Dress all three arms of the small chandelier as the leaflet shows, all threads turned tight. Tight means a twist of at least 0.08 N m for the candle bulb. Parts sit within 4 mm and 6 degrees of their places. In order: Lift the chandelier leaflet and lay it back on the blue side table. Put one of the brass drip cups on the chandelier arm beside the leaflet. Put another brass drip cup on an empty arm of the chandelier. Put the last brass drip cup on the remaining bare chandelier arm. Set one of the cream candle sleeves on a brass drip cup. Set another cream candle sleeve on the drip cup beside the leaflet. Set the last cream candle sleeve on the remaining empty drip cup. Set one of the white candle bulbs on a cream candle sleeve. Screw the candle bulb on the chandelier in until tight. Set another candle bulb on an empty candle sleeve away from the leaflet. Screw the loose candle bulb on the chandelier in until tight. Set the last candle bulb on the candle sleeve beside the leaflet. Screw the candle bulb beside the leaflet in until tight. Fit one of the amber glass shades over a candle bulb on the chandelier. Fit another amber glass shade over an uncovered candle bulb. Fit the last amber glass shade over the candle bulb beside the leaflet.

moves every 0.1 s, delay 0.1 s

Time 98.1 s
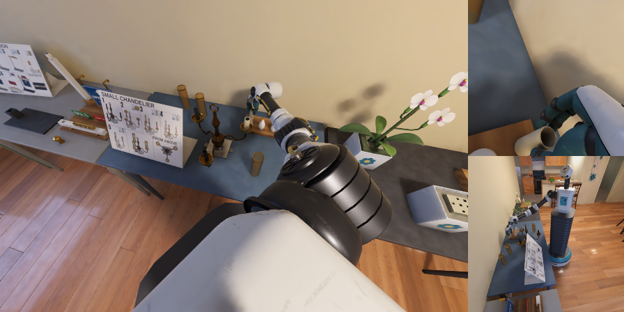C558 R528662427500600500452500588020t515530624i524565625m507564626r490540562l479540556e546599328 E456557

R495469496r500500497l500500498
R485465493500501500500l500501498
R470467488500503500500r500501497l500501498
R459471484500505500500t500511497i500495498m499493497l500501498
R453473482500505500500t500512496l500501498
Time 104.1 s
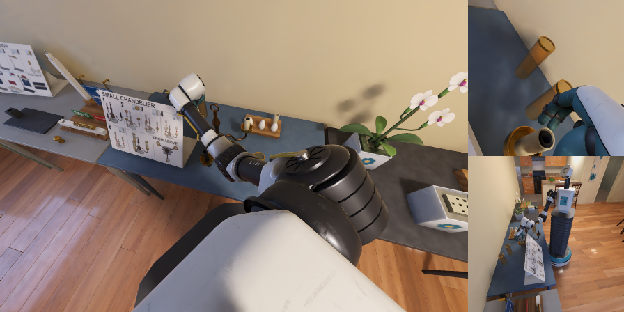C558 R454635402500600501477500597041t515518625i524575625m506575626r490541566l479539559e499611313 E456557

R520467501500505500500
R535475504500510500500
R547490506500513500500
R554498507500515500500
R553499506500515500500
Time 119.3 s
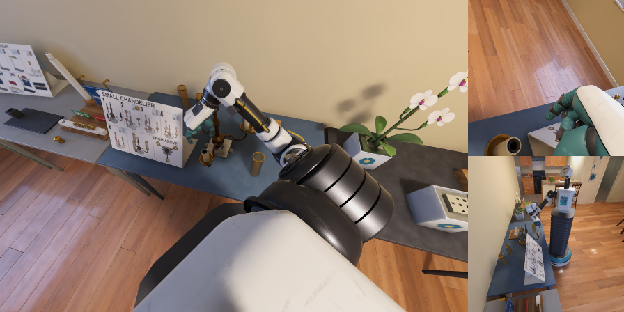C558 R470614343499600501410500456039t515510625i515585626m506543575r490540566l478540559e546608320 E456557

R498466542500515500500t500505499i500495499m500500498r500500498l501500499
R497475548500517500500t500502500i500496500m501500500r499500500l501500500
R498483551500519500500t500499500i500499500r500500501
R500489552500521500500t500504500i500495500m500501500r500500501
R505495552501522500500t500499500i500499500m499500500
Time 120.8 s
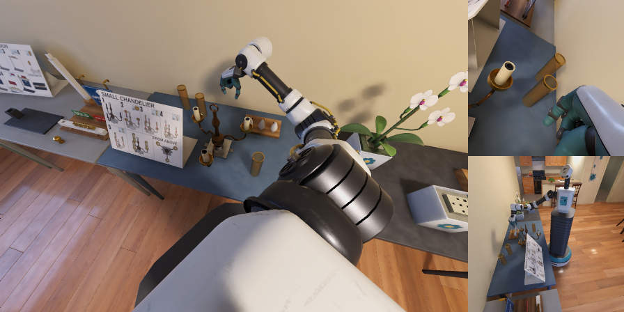C558 R501619404500600500420500560029t515516624i515577625m506544575r490540566l479540559e567587326 E456557

R540534509501516500500
R537538509500515500500
R530541507500512500500
R522545505500509500500
R513541502501505499500
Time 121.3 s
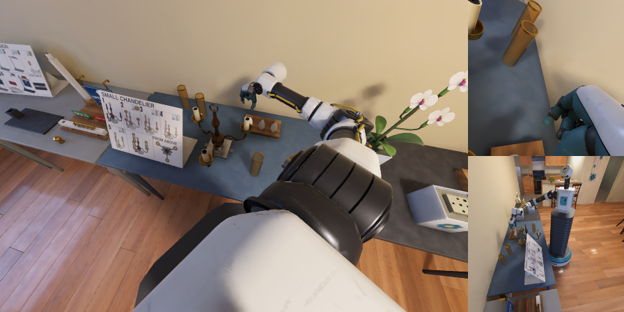C558 R520640409500600500438500579029t515516624i515577625m506544575r490540566l479540559e574588320 E456557

R505531500501502499500
R501518499
hold
R499499499500500500500
hold
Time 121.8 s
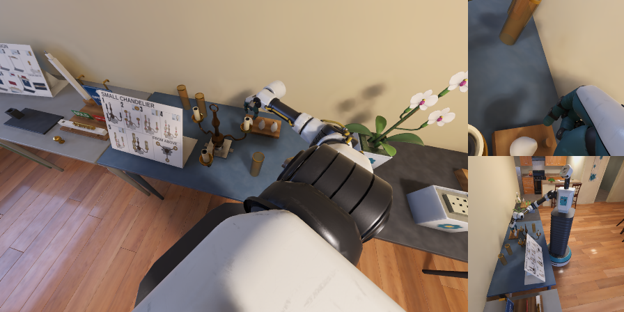C558 R523652410500600500441500581029t515516624i515577625m506544575r490540566l479540559e571595317 E456557

hold
hold
hold
R500498499
R500497499
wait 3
R500505500
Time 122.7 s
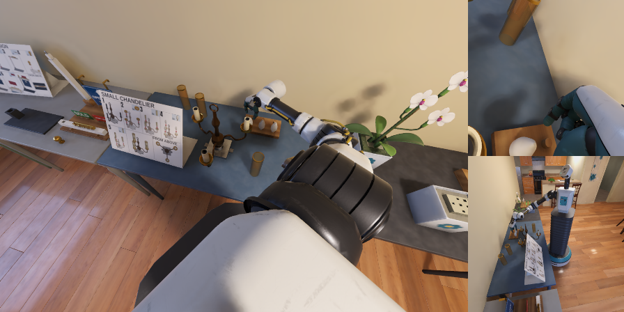C558 R523652410500600500441500581029t515516624i515577625m506544575r490540566l479540559e571595318 E456557

R500513501
R500520501
R500523501
R499521500
R499515499
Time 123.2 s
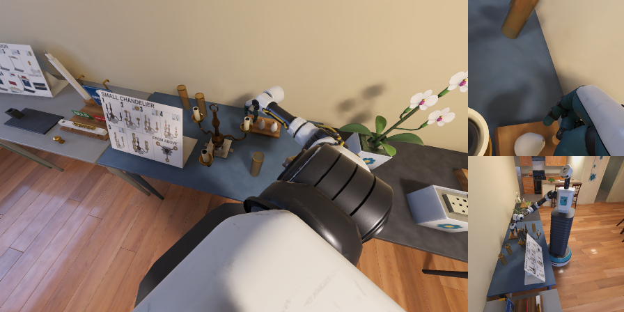C558 R523660411500600500441500581029t515516624i515577625m506544575r490540566l479540559e566600317 E456557

hold
R500500499
hold
hold
Rt500505500i500495500
hold
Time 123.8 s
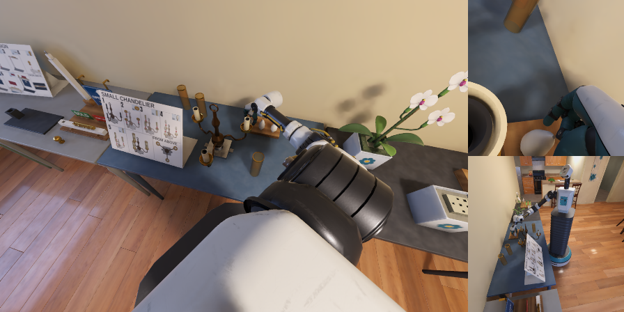C558 R523665411500600500441500581028t515517624i515576625m506544575r490540566l479540559e563602316 E456557

Rt500505500i500495500
Rt500504500i500495500
Rt500504500i500495500
Rt500504500i500495500
Rt500504500i500495500
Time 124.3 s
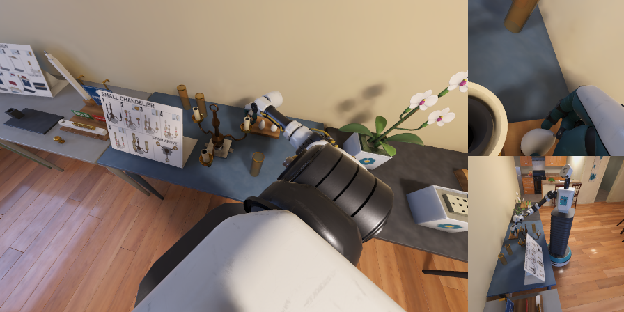C558 R523665411500600500441500581017t515524624i515568626m506544575r490540566l479540559e563602316 E456557

Rt500501499i500497499m500500499
Rt501506499i501493498m500500498r500500499l500500499
Rt501510498i501490497m500500497r500500497l500500497
Rt501512497i501490497m500500497
R499493498t501512497i501489497m500500497r500500497l501500497
R499487498m500500497r500500497
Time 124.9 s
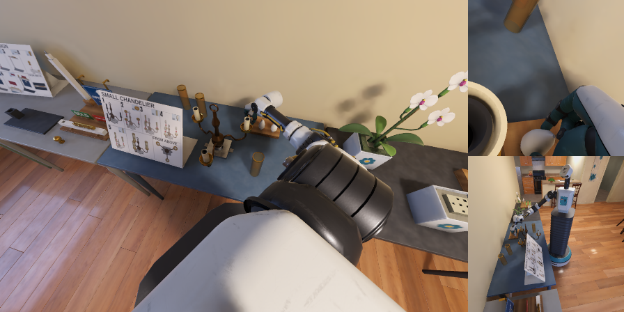C558 R523665411500600500441500581016t515524624i515566625m506544572r490540563l479540557e563602316 E456557

R500480499m500500497r500500497l500501498
R500476499m500500497r500500497l500500498
R499477499
R499481499m500500497r500501497l500501498
R500488499
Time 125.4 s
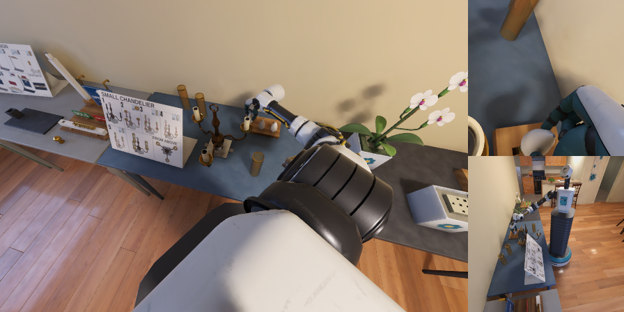C558 R523656411500600500441500581015t515525624i515566625m506544567r490540559l479540554e568598317 E456557

Rm500500497l500501498
Rm500501498r499501499l500501499
R499498499
R499497499
R499493499t500511498m500500499r500502499e499496501
R500485499e498488500
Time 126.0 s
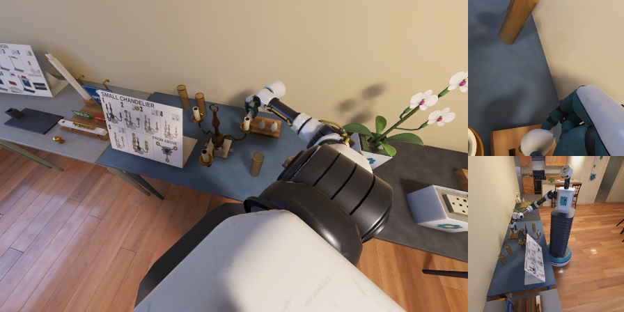C558 R523653411500600500441500581016t515525624i515566625m506545563r490541557l478542551e569596318 E456557

R500477499e498480500
R500471499e499476500
R499474498e499479500
R499478498e498481500
R499481499e497482500
